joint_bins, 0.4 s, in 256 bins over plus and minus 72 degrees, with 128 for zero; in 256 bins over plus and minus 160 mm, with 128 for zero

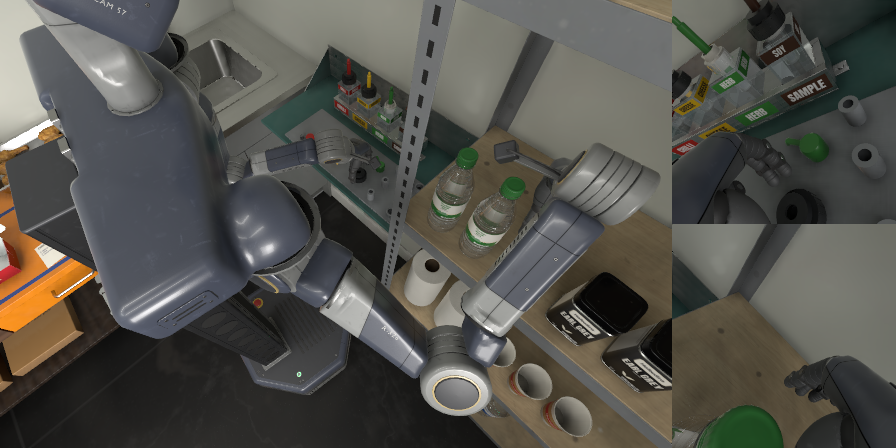R joints 63 69 -42 94 70 -99 -6, 493 -356 1230, 0 0 -100, 94 34 0, 96, tips 15 -12 123, 21 106 124, 4 106 125, -13 107 122, -28 104 102. L joints -26 7 -11 103 -31 -92 59, 425 72 950, 0 -1 -100, -89 -46 0, 64, tips 15 -7 124, 24 -87 126, 7 -86 126, -10 -40 66, -21 -39 59. Torso joints 716. Base. Camera 59 -432 1744, 23 43 -87, 82 -57 -7

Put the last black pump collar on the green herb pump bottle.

128 128 128 128 128 128 128 255 128 128 128 128 128 128 128 128 128 128 128 128 128 128 128 128 126 128 125 128 133 131 136 128 124 128 128 133 128 128 133 128 128 128 128 128 128 128 128 128 128 128
